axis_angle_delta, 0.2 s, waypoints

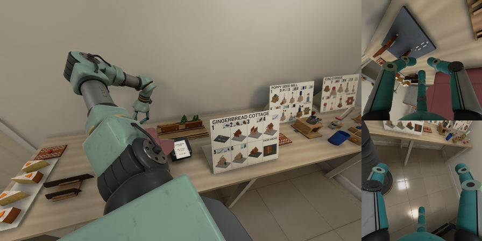R 234 -398 1253, 59 48 -65, 63 -78 0, 142, tips 0 -82 147, 71 41 147, -71 41 147. L 89 701 965, -42 6 -91, 85 -33 -41, 27, tips 0 22 146, 19 -11 146, -19 -11 147. Base. Head 62 40. Camera 61 76 1447, 36 68 -64, 88 -47 0

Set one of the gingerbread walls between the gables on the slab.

right position: 0.0 0.0 0.0
left position: 1.9 -0.9 -0.2; rotation: -0.41 -0.21 -0.89 11.8; gripper: 2.8; thumb: 0.0 0.0 0.0; index: 0.0 0.0 0.0; middle: 0.0 0.0 0.0
